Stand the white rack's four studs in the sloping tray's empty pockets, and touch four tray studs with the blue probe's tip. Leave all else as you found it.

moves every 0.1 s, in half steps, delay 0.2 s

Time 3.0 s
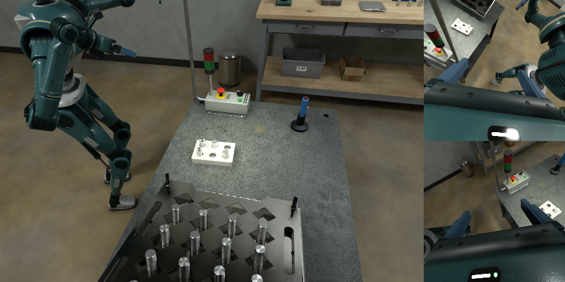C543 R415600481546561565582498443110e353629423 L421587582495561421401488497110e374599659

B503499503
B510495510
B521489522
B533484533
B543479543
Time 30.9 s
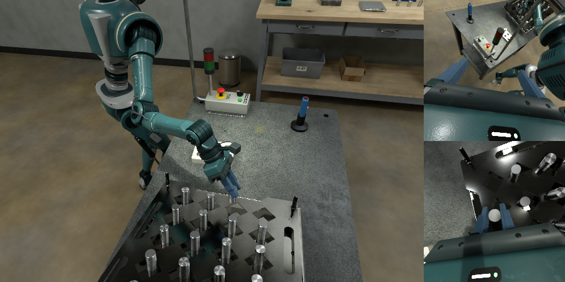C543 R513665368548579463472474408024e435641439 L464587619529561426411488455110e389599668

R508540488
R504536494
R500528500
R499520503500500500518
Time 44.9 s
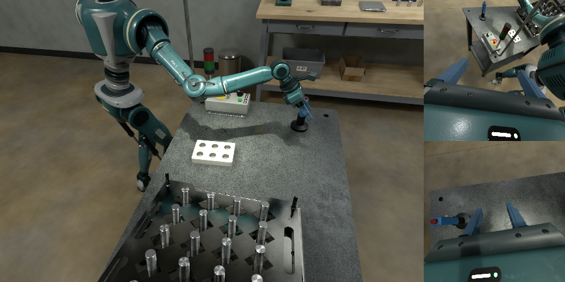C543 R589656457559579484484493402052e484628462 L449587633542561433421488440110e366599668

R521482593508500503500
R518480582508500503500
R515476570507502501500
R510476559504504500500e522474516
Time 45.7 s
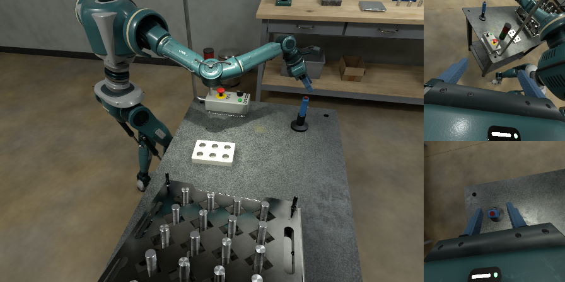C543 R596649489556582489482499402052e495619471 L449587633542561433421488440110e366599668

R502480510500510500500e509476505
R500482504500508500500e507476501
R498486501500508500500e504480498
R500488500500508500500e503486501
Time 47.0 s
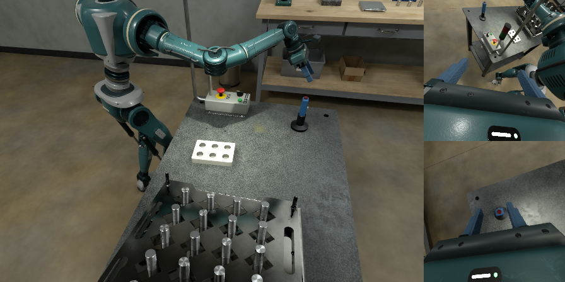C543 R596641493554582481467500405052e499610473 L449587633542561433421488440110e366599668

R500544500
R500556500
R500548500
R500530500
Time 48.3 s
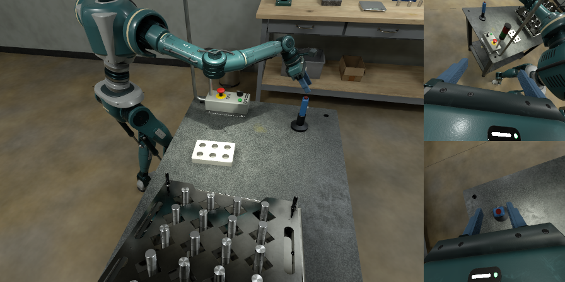C543 R596654493556581482468500405052e498612471 L449587633542561433421488440110e366599668

R508532492496496486500
R505548496497498493500
R503558497
R500560500499500498500
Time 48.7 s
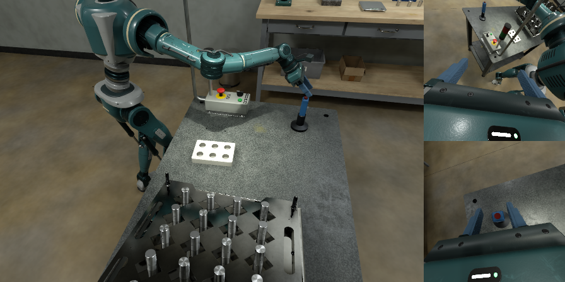C543 R598660491564575481471501404052e496611468 L449587633542561433421488440110e366599668

R500546500
R498530501
R499514498
hold
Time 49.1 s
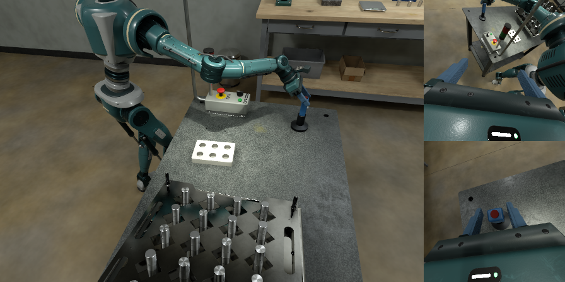C543 R598671491565574481471500404052e496616470 L449587633542561433421488440110e366599668

hold
R501500502500500500460
R501500502500500500460
R500500500500500500460
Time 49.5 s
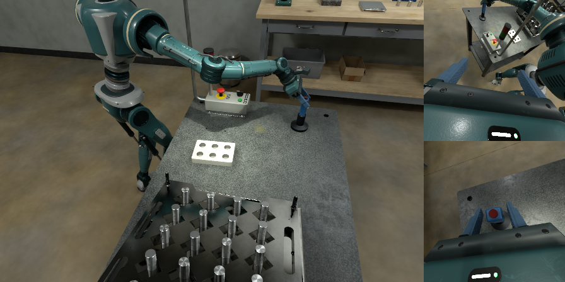C543 R598672491565574481471500404049e496616470 L449587633542561433421488440110e366599668

R499500498500500500460
hold
R500500500
hold
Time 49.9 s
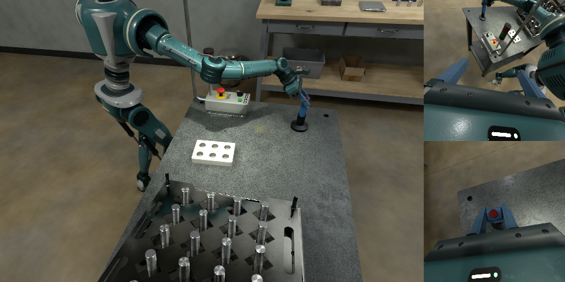C543 R598672491565574481471500404032e496616470 L449587633542561433421488440110e366599668

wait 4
R501500502
hold
hold
hold
R500488500
R500474500
R502450499
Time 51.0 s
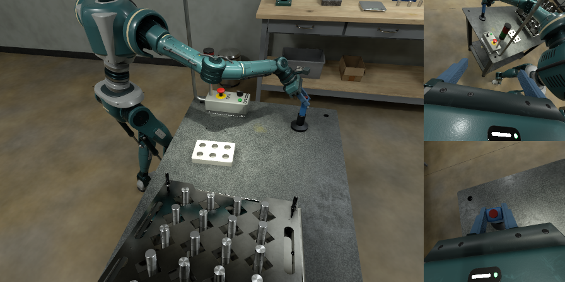C543 R598672491565574481471500404032e496617470 L449587633542561433421488440110e366599668

R500432500
R499412498
R498400495
R489404479500506500500
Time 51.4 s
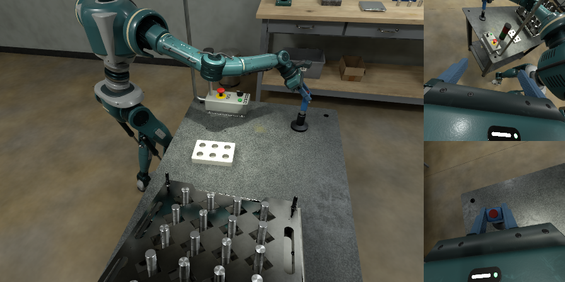C543 R598660491565574481471500404032e496610468 L449587633542561433421488440110e366599668

R475420458497514499500
R460446434497522497500
R450466415495528498500
R443478405495532498500
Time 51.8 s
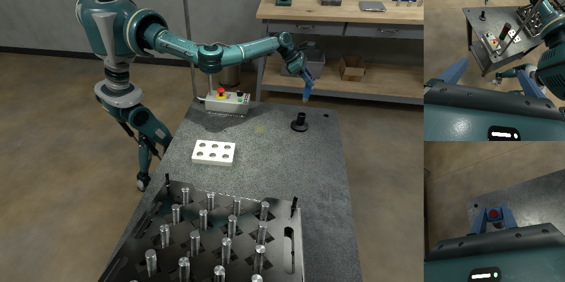C543 R596644486564573477466500406032e494601464 L449587633542561433421488440110e366599668

R441484404495532498500
R440486402495532498500
R441486404495532498500
R439484405493532499500
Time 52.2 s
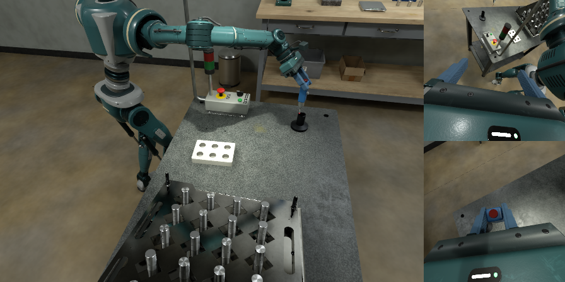C543 R583638465558571459445497417032e484575459 L449587633542561433421488440110e366599668

R439486405493532499500
R439484405495532498500
R439486405495532498500
R439484405495532498500
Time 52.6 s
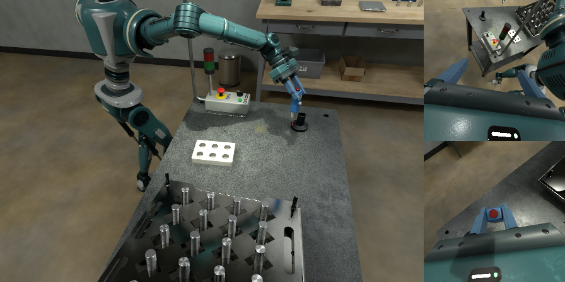C543 R572636447549568445429495430032e479568457 L449587633542561433421488440110e366599668

R439486406493532499500
R439484406493532499500
R438486407494532496500
R437484405494532496500
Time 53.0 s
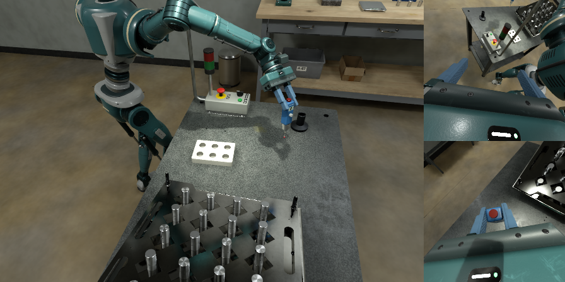C543 R557633424534564431413494451032e472561456 L449587633542561433421488440110e366599668

R437484405495532498500
R438484407495532498500
R438486409493532499500e489506490
R437486410493532499500
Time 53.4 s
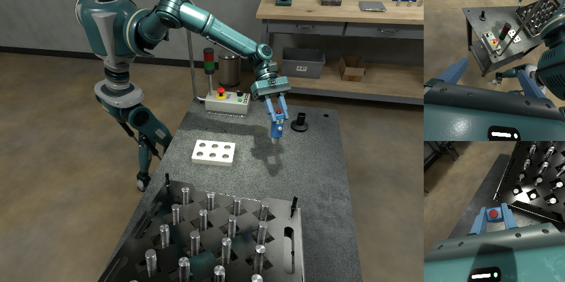C543 R545630407520561424405494470032e469559456 L449587633542561433421488440110e366599668

R436486408495532498500
R436486408494532496500
R437490410495530498500
R439496411495524498500
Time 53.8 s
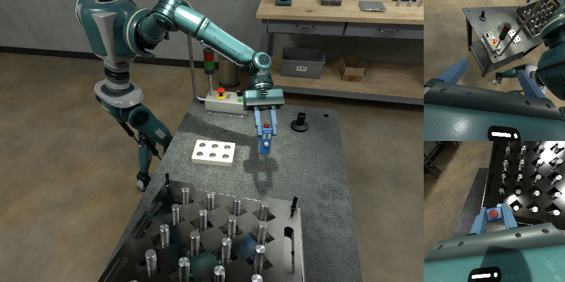C543 R532627387502558419400495494032e467561453 L449587633542561433421488440110e366599668

R441502410495518498500
R446510417496512500500
R455514426498508501500
R469512448
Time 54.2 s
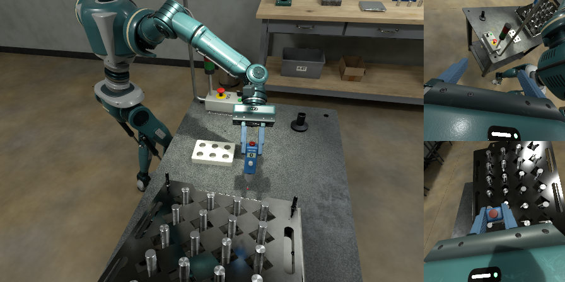C543 R519626368488555417401497512032e468566451 L449587633542561433421488440110e366599668

R483508470
R493504488
R498502495
hold
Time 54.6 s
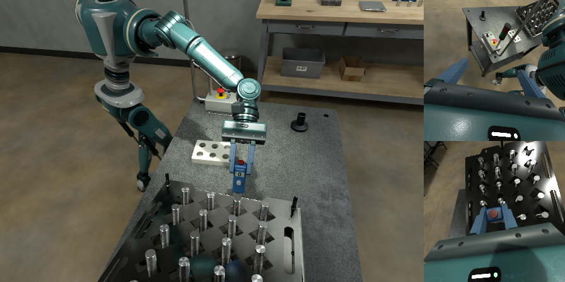C543 R512629355485554417401497516032e468572448 L449587633542561433421488440110e366599668

hold
hold
R493508499
R489518496
R489532494
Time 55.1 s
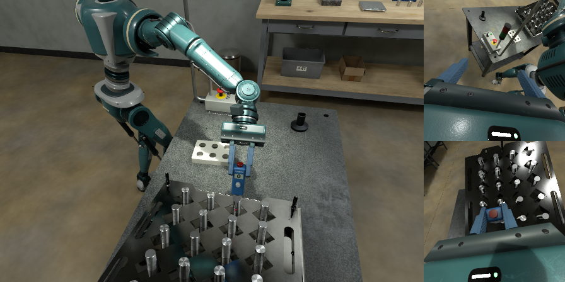C543 R511629355485554417401497516032e468572448 L449587633542561433421488440110e366599668

R492538492e500524491
R495532493
R498520495
R499510498
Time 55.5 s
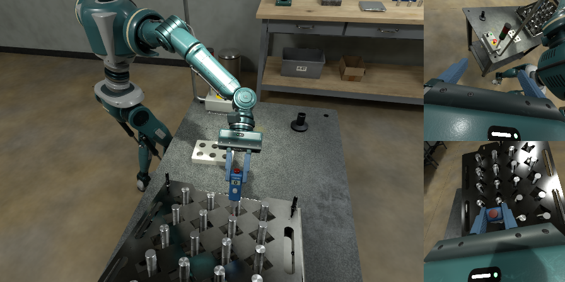C543 R509635354485554417401497515032e468575447 L449587633542561433421488440110e366599668

hold
hold
hold
R501496502
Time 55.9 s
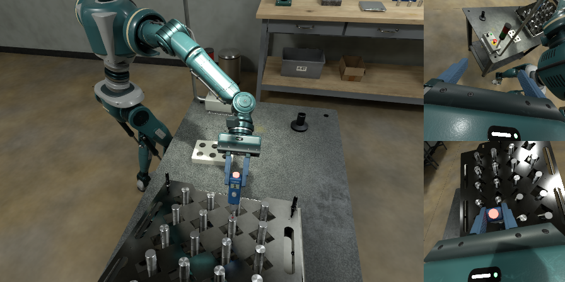C543 R509637353485554417401497516032e468577447 L448587633542561433421488440110e366599668

R496482502
R480472494
R460468483
R435470467
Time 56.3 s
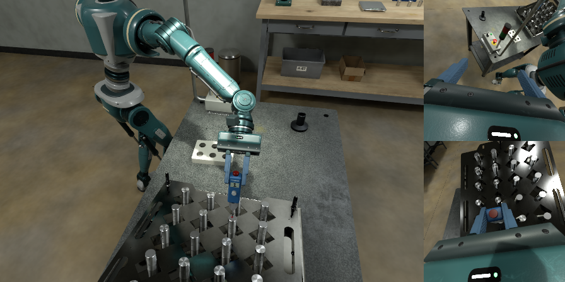C543 R509635353485554417401497516032e467575447 L449587633542561433421488440110e366599668

R417476455
R414480453
R421484458
R442498467
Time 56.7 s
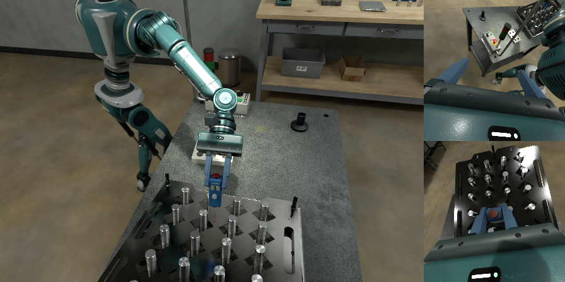C543 R492629345485555417401497515032e457570444 L449587633542561433421488440110e366599668

R465516476
R487522486
R497518493
R499510498
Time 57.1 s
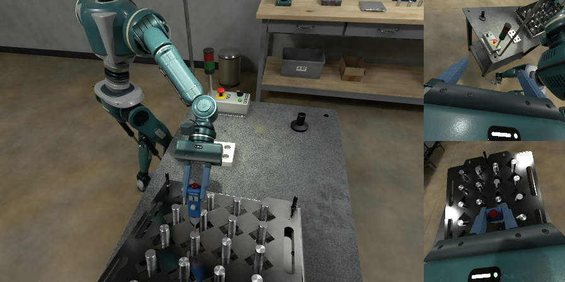C543 R484630339485555418401497516032e453571443 L449587633542561433421488440110e366599668

hold
hold
hold
R502494504
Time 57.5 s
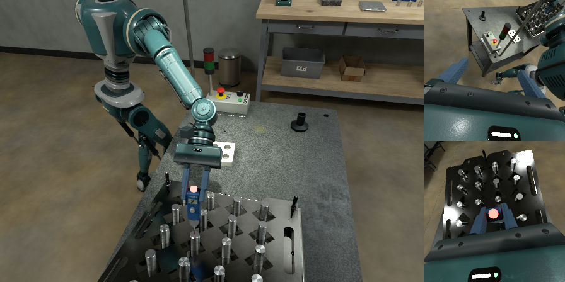C543 R483632339485554417401497516032e453573442 L449587633542561433421488440110e366599668

R500482509
R490480526e481462511
R476486545
R461498565
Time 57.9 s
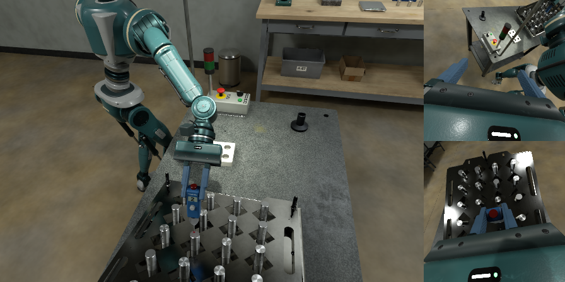C543 R483629341485555418401497516032e451569443 L449587633542561433421488440110e366599668

R452510580e484424538
R450516585e511426550
R450520576e532440554
R461526552e535470535
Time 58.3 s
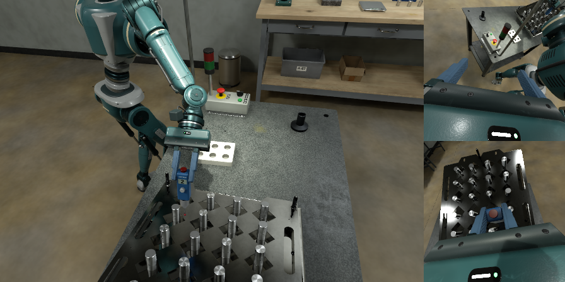C543 R475630355486554417401497515032e447557448 L449587633542561433421488440110e366599668

R474532526e522494510
R488530507
R495522498
R499512498
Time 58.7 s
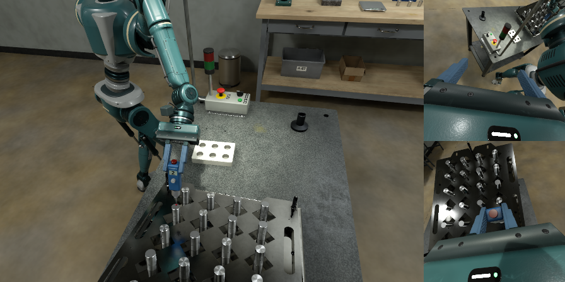C543 R467636364485555418401497516032e453550455 L449587633542561433421488440110e366599668

hold
hold
hold
R502504499
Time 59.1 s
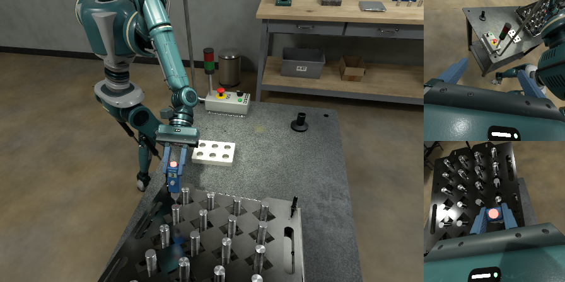C543 R467637364485554417401497516032e453551454 L449587633542561433421488440110e366599668

R503496501e508496508
R505486502e518490516
R519478503e531488521
R532474499e532492519
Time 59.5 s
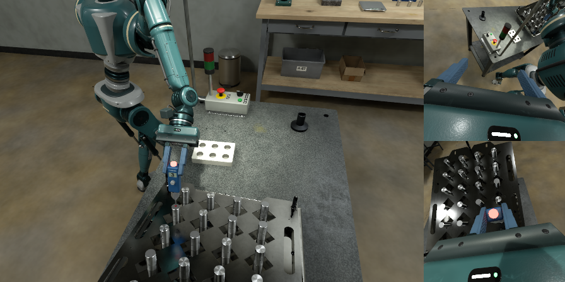C543 R467636364485555418401497516032e454551455 L449587633542561433421488440110e366599668

R555482491e534508509
R572494484
R573500481
R563504484
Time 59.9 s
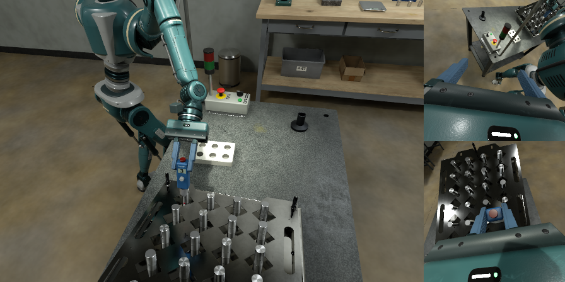C543 R478632363485555418401497516032e462551458 L449587633542561433421488440110e366599668

R542514486
R521522489
R505522491
R500516496
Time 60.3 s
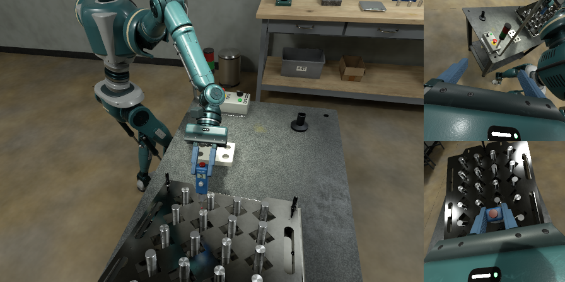C543 R487635360485555418401497516032e466556456 L449587633542561433421488440110e366599668

R499508498
hold
hold
R501494502
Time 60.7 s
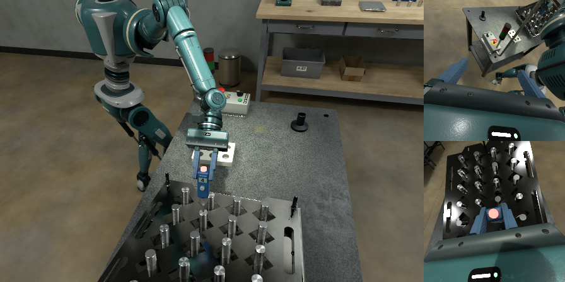C543 R488637359485554417401497516032e467559455 L448587633542561433421488440110e366599668

R503480507
R508458518500496500500
R517448534501492502500
R533460555503486501500
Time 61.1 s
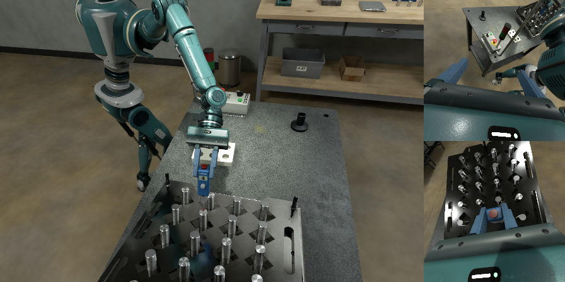C543 R489633361486555417401497515032e466556456 L449587633542561433421488440110e366599668

R548486571505480502500
R560504583505474502500e498468531
R564512588505472502500e499474527
R565512589505472502500
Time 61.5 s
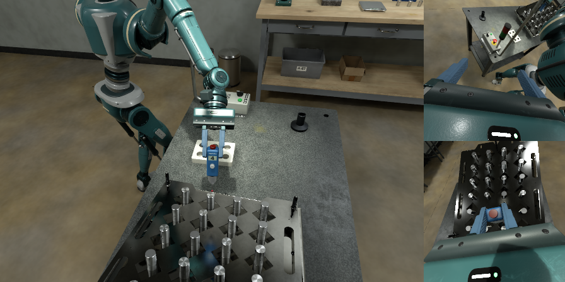C543 R496628372494556418400495504032e464548462 L449587633542561433421488440110e366599668

R563512590505472502500
R564514592505472502500
R563512590505472502500
R563512590505472502500
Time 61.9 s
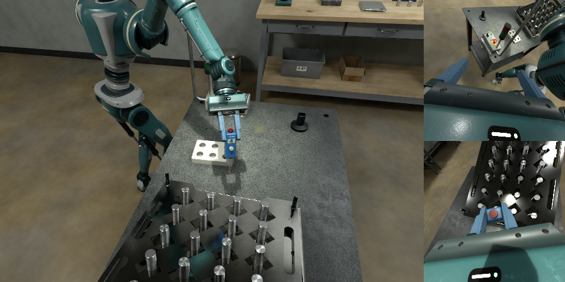C543 R510631391510559420402494483032e464543467 L449587633542561433421488440110e366599668

R563512590505472502500
R564512592505472502500e509496511
R564512592505470502500e513498510
R564514592505470502500e514502507
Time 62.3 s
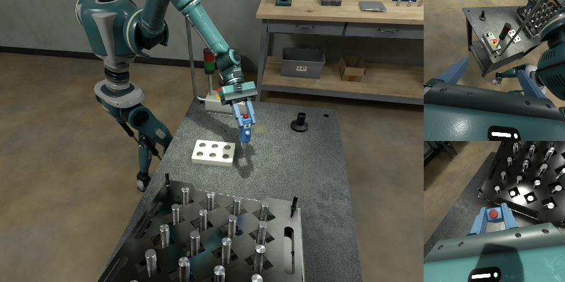C543 R525634413527563427408493461032e465541470 L449587633542561433421488440110e366599668

R562514593504472500500e515506504
R562512593505472502500e518508505
R563512595505472502500e519508505
R563512595505472502500e522512506
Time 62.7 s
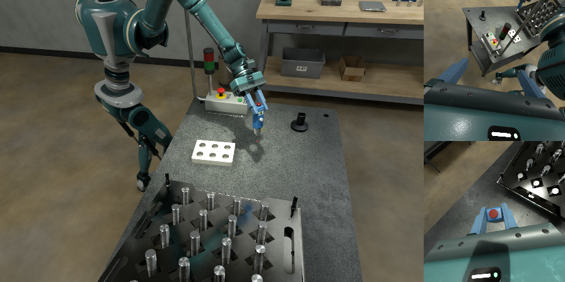C543 R537636430539565435417494444032e468542472 L449587633542561433421488440110e366599668

R562512593505470502500e524514505
R562512593505470502500e527516506
R562510593507472501500e528518505
R561512594507472501500e531520506
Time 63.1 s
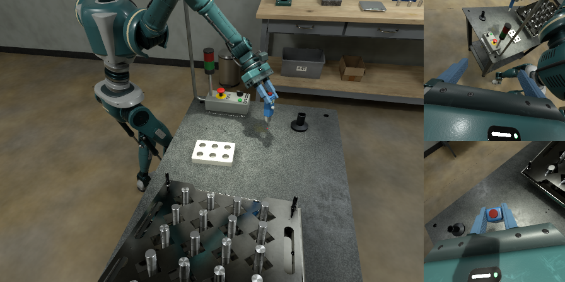C543 R550639450550568447431495428032e472544473 L449587633542561433421488440110e366599668

R561510595504470500500e534522507
R559512596505470502500e536526508
R561512595505472502500e537530510
R561512594505474502500e538532512
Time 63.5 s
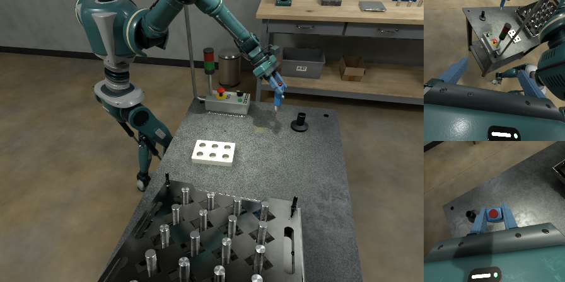C543 R563641470559571461447497415032e479548474 L449587633542561433421488440110e366599668

R558514593504476500500e541536515
R558516593504480500500e545540522
R557518591503484501500e548542529
R554520583503488501500e546542536
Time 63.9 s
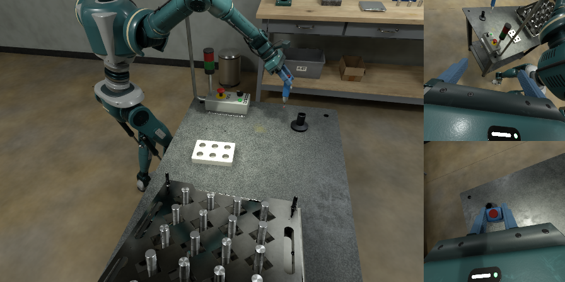C543 R576644490564573475464499407032e488555477 L449587633542561433421488440110e366599668

R547518573502492499500e540534541
R532514554
R518508531
R508502514
